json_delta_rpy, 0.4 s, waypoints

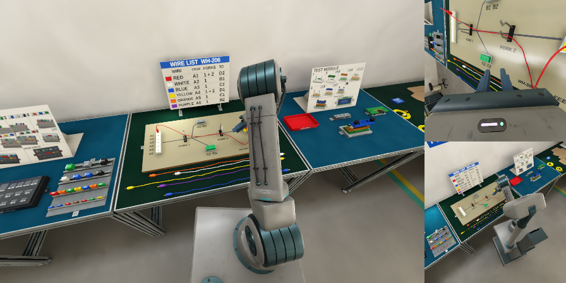R 567 37 998, -4 63 -78, 45 -68 -57, 22. Base. Camera -1 152 1605, 62 2 -78, 3 -100 0

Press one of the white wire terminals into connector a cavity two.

{"arm": {"position": {"x": -46.7, "y": 64.5, "z": -2.9}, "rotation": {"roll": -4.1, "pitch": 18.0, "yaw": -19.0}}}
